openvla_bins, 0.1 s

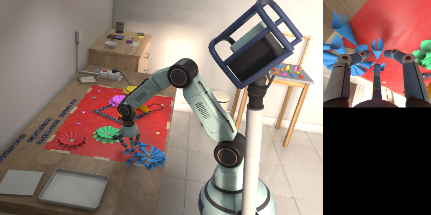R -157 197 1631, 1 81 59, -28 -56 78, 38, tips 0 -27 147, 23 14 146, -23 13 147. Base. Camera 1722, 13 -88 -45

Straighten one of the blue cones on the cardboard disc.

128 132 130 127 128 128 68 128 128 128 128 128 128 128 128 128 128 128 128
